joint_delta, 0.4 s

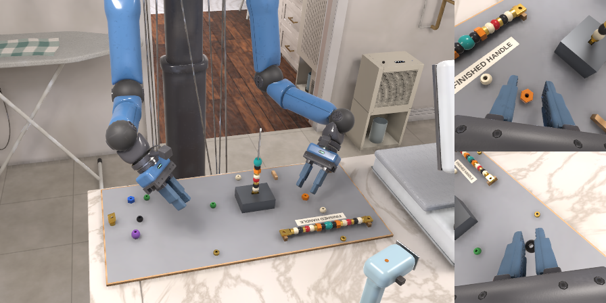R joints 7 15 91 39 -83 121, 611 -139 140, 40 58 -71, 82 -57 0, 17. L joints 25 5 89 44 -85 101, 524 251 55, 41 -57 -71, -81 -59 0, 37. Torso joints 801. Base. Camera 1511 -282 921, -79 23 -57, 25 97 3

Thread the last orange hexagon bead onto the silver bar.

R408457670459443637495 B500500500
